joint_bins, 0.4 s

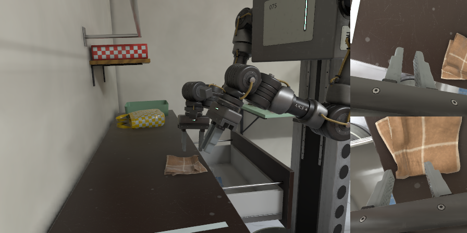R joints 15 0 -33 98 29 -105 -67, 477 -95 862, 11 6 -99, 95 -31 9, 50. L joints 14 -3 -21 108 15 -94 -6, 547 114 940, 45 -15 -88, -24 -97 4, 18. Torso joints 860. Base. Camera 896 662 1162, -42 -89 -20, -90 43 -4

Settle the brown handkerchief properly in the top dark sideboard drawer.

129 117 129 102 126 141 128 116 128 128 128 128 128 128 128 43 128 128 128 128
